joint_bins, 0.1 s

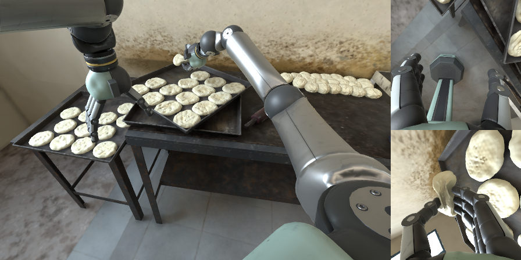R joints 72 43 -36 53 -52 -34 -111, 852 -492 899, 80 -9 -59, -59 7 -80, 22, tips 0 -38 145, 23 1 147, 0 2 147, -23 1 147. L joints 135 -16 -126 64 -64 59 -100, 549 -102 939, 0 0 -100, 0 -100 0, 126, tips 0 76 145, 23 -74 147, 0 -74 147, -23 -74 147. Torso joints 519. Camera 125 -49 1252, 62 -41 -67, -55 -83 0

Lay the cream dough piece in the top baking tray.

134 117 123 106 139 134 117 37 128 128 128 128 128 128 128 128 128 128 128 128 128 128 128 128 128 128 128 255 128 128 128 128 128 128 128 128 128 128 128 128 128
